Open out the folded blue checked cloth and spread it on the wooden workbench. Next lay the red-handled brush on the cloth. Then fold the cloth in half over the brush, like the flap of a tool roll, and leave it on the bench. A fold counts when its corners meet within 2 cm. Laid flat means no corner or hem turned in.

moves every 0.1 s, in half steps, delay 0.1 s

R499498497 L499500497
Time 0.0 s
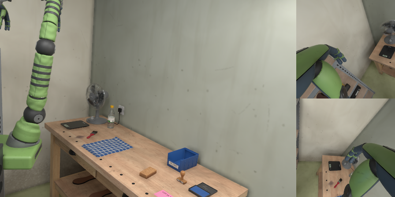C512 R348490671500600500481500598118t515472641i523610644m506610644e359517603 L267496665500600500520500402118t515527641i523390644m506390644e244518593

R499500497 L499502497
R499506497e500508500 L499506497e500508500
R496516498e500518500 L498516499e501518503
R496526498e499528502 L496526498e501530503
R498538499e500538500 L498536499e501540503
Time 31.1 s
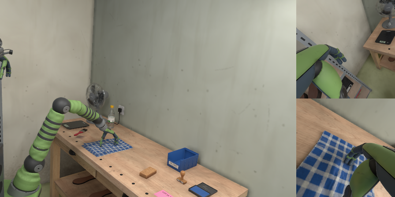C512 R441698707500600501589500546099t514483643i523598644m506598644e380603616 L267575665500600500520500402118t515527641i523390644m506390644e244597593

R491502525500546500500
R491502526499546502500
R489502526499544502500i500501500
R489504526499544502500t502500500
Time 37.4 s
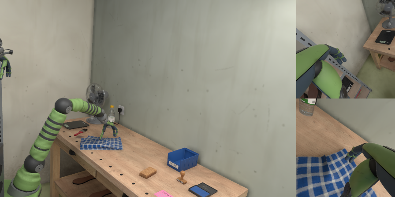C512 R440688720500600501566500575118t515472641i523611644m506611644e382604618 L267575665500600500520500402118t515527641i523390644m506390644e244597593

R543500502503450499500
R541500501503450499500
R541500501501450498500
R541500501501450498500
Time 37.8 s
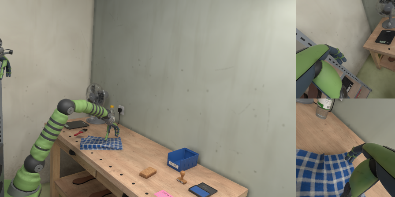C512 R447688720500600501542499591118t515472641i523611644m506611644e386606621 L267575665500600500520500402118t515527641i523390644m506390644e244597593

R541500501500450500500
R541500501502450501500e550534524
R540500503502448501500
R541502501503448499500
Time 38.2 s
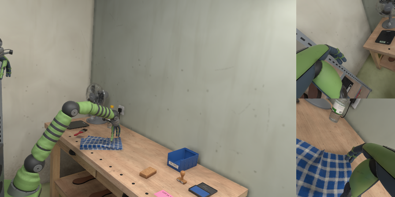C512 R454689721499600501515499599118t515472641i523611644m506611644e394611626 L267575665500600500520500402118t515527641i523390644m506390644e244597593

R541500501501450498500
R539500500501454498500
R529500500500466500500
hold
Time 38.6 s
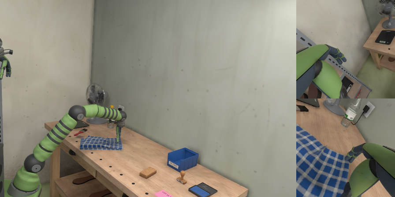C512 R461689721500600502487498599118t515472641i523611644m506611644e402618630 L267575665500600500520500402118t515527641i523390644m506390644e244597593

hold
hold
hold
hold
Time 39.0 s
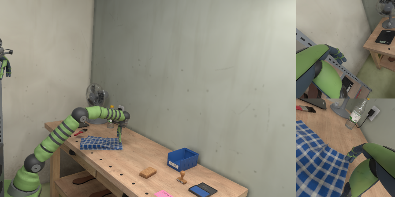C512 R462689721499600501482499598118t515472641i523611644m506611644e403619631 L267575665500600500520500402118t515527641i523390644m506390644e244597593

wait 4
R498520499
R498542499
R499554497502500501500
R499546497
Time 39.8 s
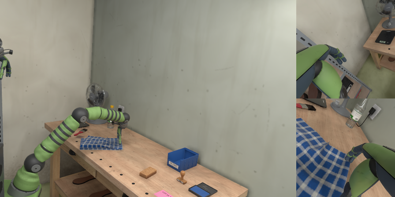C512 R462695721499600501482498598118t515472641i523611644m506611644e404620631 L267575665500600500520500402118t515527641i523390644m506390644e244597593

R499526497
hold
R498504499
hold
hold
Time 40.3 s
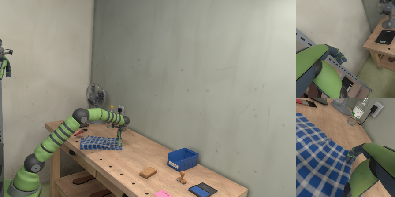C512 R462698721499600503482497598118t515472640i523611644m506610643e405620631 L267575665500600500520500402118t515527641i523390644m506390644e244597593

R505502489500512500500m499501500
R509502480500524500500
R513500471498534499500m499502501
R512500468500536500500
R509500469500536500500
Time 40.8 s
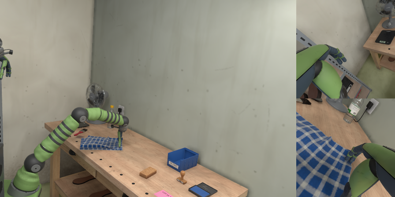C512 R464698718500600502494498600118t515472641i523611644m506611644e402617629 L267575665500600500520500402118t515527641i523390644m506390644e244597593

R507500468500538500500m500499500
R506500467500538500500t500499499
R503500469500538500500t500498499
R501500468500538500500t500497498m500499500
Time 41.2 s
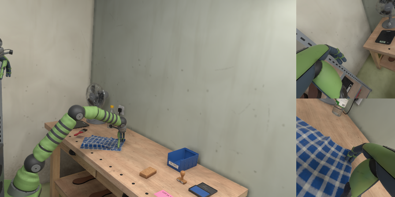C512 R465698714500600503515497599118t515472640i523611644m506612644e397613625 L267575665500600499520500402118t515527641i523390644m506390644e244597593

R500498471500536500500t500497498
R498498479500526500500m499498501
Rt500501501
Rt500503502m499498500
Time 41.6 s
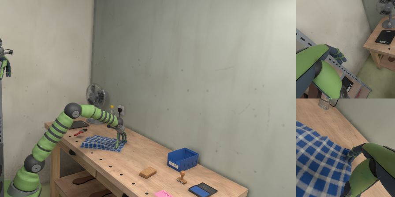C512 R465698710500600503533497595118t515469638i523611644m506611644e393610623 L267575665500600500520500402118t515527641i523390644m506390644e244597593

Rt500503502
Rm500498500
Rt501502501
Rt501502501
Rt501503501
hold
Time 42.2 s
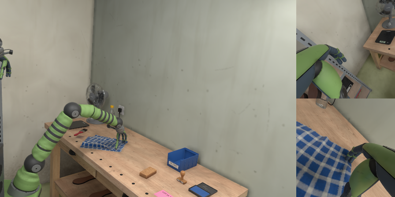C512 R465698709500600503534497594118t515472640i523611644m506610644e393610623 L267575665500600500520500402118t515527641i523390644m506390644e244597593

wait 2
Rt500499500m500500499
Rt500497499
R498486499t499496498
R498458499m500501501
R498442499t500499500
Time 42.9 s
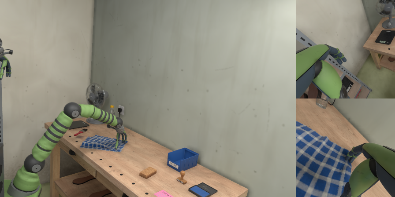C512 R465697709500600502534498594118t515469639i523611644m506610643e393610623 L267575665500600500520500402118t515527641i523390644m506390644e244597593

R497450497t500503502
hold
hold
hold
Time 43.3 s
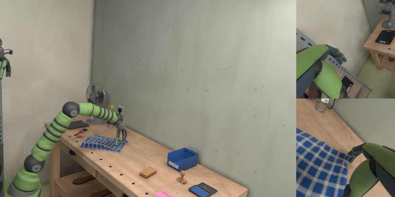C512 R465691709500600503534497594118t515471640i523611644m506611644e391609622 L267575665500600500520500402118t515527641i523390644m506390644e244597593

Rt500501500
R496496500t500502501i500497500m500497500
R482484507498498499500t500507502i500492500m500492500
R461470513497494501500t500512502i500488500m500488500
R443462521497492501500t500512504i500488500m500489500
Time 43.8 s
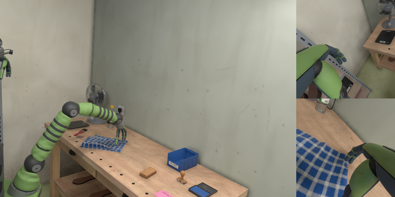C512 R463689710500600502533498595108t515479643i523602644m506603644e390608622 L267575665500600500520500402118t515527641i523390644m506390644e244597593

R430464524497492501500t500512500i500488500m500488500
R422476527497492501500t500509500i500488500m500488500
R420488528497490501500t500511500i500488500m500488500
R418496527497490501500i500488500m500488500
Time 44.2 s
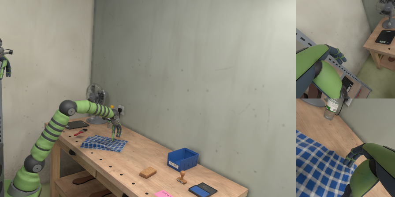C512 R451685715500600500528500596081t515491646i523587644m506587644e386606620 L267575665500600500520500402118t515527641i523390644m506390644e244597593

R420500528497490501500i500488500m500488500
R418500527497490501500t500506499i500488500m500488500
R417500529497490501500t500505500i500488500m500487500
R417502529497492501500t500509501i500495500m500494500
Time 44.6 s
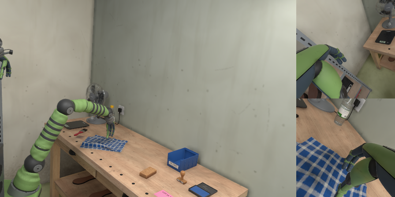C512 R438685719499600499522502597057t515499645i523571644m506572644e384604619 L267575665500600500520500402118t515527641i523390644m506390644e244597593

R419500530498492499500t500511501i500495500m500494500
R417500529498492499500t500512501
R418500527497490501500t500503501i500499500m500499500
R418500527497490501500t500503501i499496499m500498499
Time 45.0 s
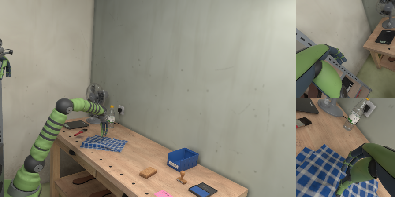C512 R425686724500600497518503598040t515511646i523567644m506566644e382604619 L267575665500600500520500402118t515527641i523390644m506390644e244597593

R420500528497490501500t500502500i500499500m500500499
R417500529497490501500t500503500
R417502529497490501500t500503499
R418502527497492501500t500501500i500499499m500499500
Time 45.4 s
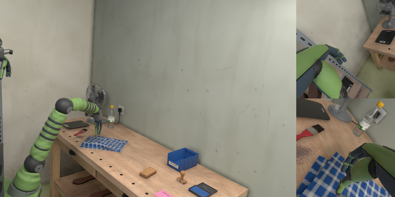C512 R412686729499600495512505599037t515513646i523565644m506566643e381604620 L267575665500600500520500402118t515527641i523390644m506390644e244597593

R418500527497492501500t500507501i499495499m500497500
R420500528497492501500t500501500i500501500m500500501
R425500526497492501500
R444500517498494499500
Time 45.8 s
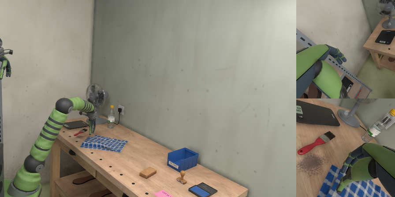C512 R399687734499600493508507600034t515516647i523565643m506565644e381604622 L267575665500600500520500402118t515527641i523390644m506390644e244597593

R468498508
R488498501500498500500
hold
hold
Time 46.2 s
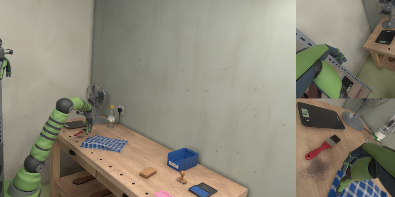C512 R395687735499600493506507600035t515515646i523566644m506566644e381604623 L267575665500600500520500402118t515527641i523390644m506390644e244597593

hold
R504518502
R507540505500498500500
R508554506
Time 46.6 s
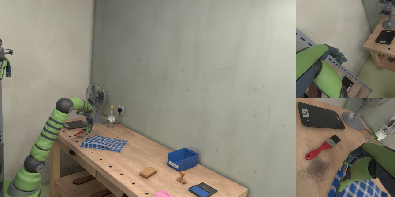C512 R396689736499600493506507600035t515515646i523566644m506566644e382605624 L267575665500600500520500402118t515527641i523390644m506390644e244597593

R505552504
R504540502
R501532498
R499520497
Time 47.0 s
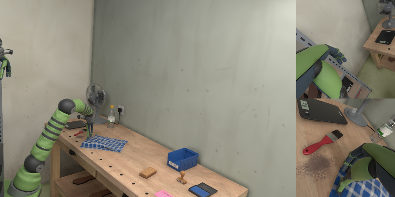C512 R397697737499600493505507600035t515515646i523566644m506566644e384606627 L267575665500600500520500402118t515527641i523390644m506390644e244597593

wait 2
Rm501501501
Rt500501500
Ri500501501
Rt500505500i500496501m500496501
hold
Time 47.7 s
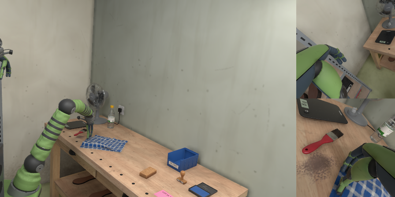C512 R397697737499600494505506600034t515516646i523565644m506564643e384606627 L267575665500600500520500402118t515527641i523390644m506390644e244597593

Rt500505500i500495500m500495500
Rt500505500i500494500m500495500
Rt500505500i500495500m500495500
Rt499500500i500495500m500496500
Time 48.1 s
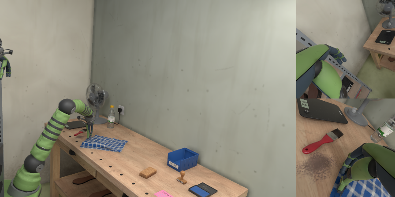C512 R396697737499600493505507600023t515519647i523557644m506557643e384606627 L267575665500600500520500402118t515527641i523390644m506390644e244597593

Rt500499500i500495500m500496500
Ri500495500m500496500
Ri500495500m500496501
Ri500494500m500496501
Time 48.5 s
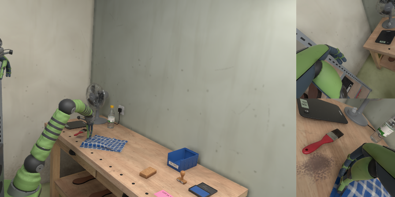C512 R396697737499600493505507600020t515518647i523552644m506553643e384607627 L267575665500600500520500402118t515527641i523390644m506390644e244597593

Ri500494500m500495500
Ri500494500m500495500
Ri500494499m500495500
Ri500494499m500495500
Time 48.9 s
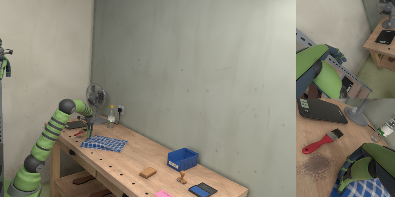C512 R396697737499600493505507600013t515518647i524545644m506547644e384607628 L267575665500600500520500402118t515527641i523390644m506390644e244597593

Rm500495500
Rt500501500i499499500m500499500
Rt500507501i498497499m500499499
Rt501512500i498495497m500498498
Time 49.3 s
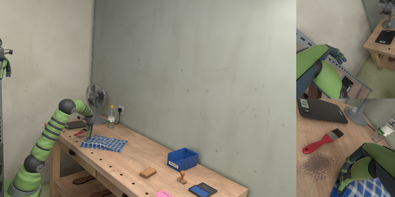C512 R396698737499600493505507600009t515519647i523541643m506543643e384607628 L267575665500600500520500402118t515527641i523390644m506390644e244597593

Rt501514501i498494497
Rm500497499
Rt501513500i499495498
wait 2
Rt501513501m499498500
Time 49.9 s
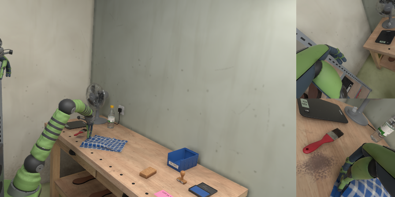C512 R396697736499600492505508600001t514523646i523539643m506540642e384607627 L267575665500600500520500402118t515527641i523390644m506390644e244597593

Rt501513500
Rm500497499
hold
hold
hold
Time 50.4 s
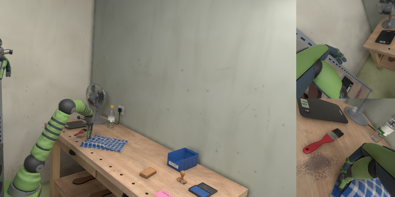C512 R396697736499600493505508600000t514524646i523539643m506539642e384607627 L267575665500600500520500402118t515527641i523390644m506390644e244597593

R500502500
R501498503
R507492518503508499500t502512500m499497499
R513488534503518499500t502512500
R518488549500526500500i498496498
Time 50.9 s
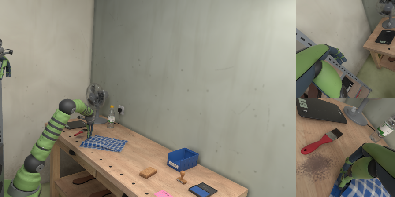C512 R398697739499600493508507599000t515527646i522537642m506540643e385607629 L267575665500600500520500402118t515527641i523390644m506390644e244597593

R521490557500528500500t501511500e517522545
R523492561500528500500
R523494561501528498500
R523496561503528499500
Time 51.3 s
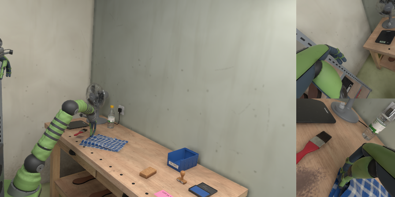C512 R401696749498600493524508597000t515528647i522538642m505540643e387611637 L267575665500600500520500402118t515527641i523390644m506390644e244597593

R521496557501528498500
R515496540
R506498520501510498500
hold
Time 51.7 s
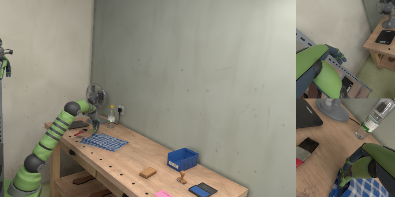C512 R404696756497600493536508593000t515528647i522538642m505540643e388614644 L267575665500600500520500402118t515527641i523390644m506390644e244597593

hold
hold
R515498515500512500500
R531498533500524500500
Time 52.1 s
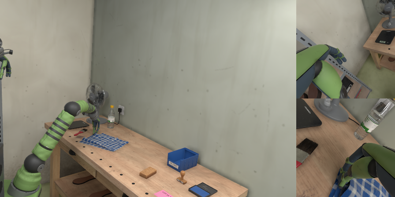C512 R405696757497600494537507593000t515528647i522538642m505540643e388615644 L267575665500600500520500402118t515527641i523390644m506390644e244597593

R544500550500534500500
R546500555500536500500
R547498556503538499500
R548498554501538498500
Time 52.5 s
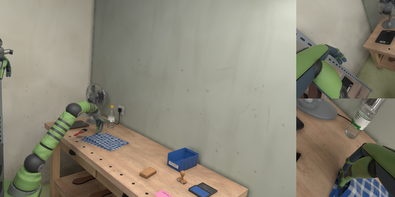C512 R412696766496600494554508584000t515528647i522538642m505540643e388620654 L267575665500600500520500402118t515527641i523390644m506390644e244597593

R546500553501536498500
R545500551500534500500
R530500535500524500500
hold
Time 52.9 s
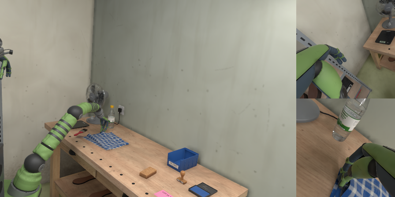C512 R420697774494600495569508571000t515528647i522538642m505540643e387628664 L267575665500600500520500402118t515527641i523390644m506390644e244597593

R505496504501504498500
R500496500
hold
hold
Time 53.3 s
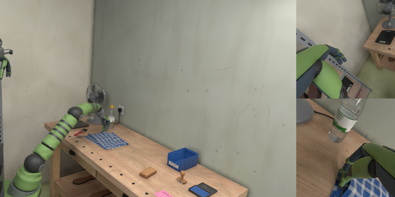C512 R420697775495600495571507570000t515528647i522538642m505540643e386629665 L267575665500600500520500402118t515527641i523390644m506390644e244597593

Rt501507500i499499499m500499499
Rt500498500i502510501m501511500
Rt500488500i503523503m501525502
Rt500484499i501522501m500519500
Rt500487500i500517500m500514500
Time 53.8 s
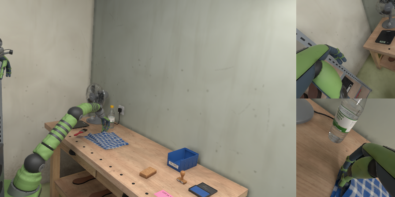C512 R420697775495600495571507570018t515522647i525554645m506558645e386629665 L267575665500600500520500402118t515527641i523390644m506390644e244597593

Rt500494500i499511499m500508499
Ri499506500
Rm500503500
hold
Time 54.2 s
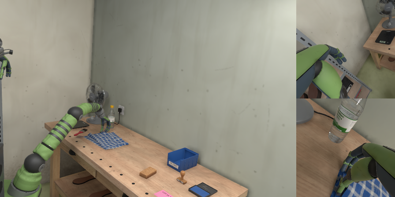C512 R420697775495600495571507570040t515513647i523568644m506569644e386629665 L267575665500600500520500402118t515527641i523390644m506390644e244597593

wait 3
R499488497500508500500
R496472498500524500500
R496458498500538500500
R495452498500546500500
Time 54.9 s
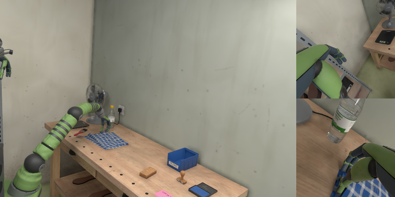C512 R420695775494600495575507565040t515513647i523568644m506569644e385629667 L267575665500600500520500402118t515527641i523390644m506390644e244597593

R494456493500548500500
R494464484501548498500
R494472473501548498500
R495478463501548498500
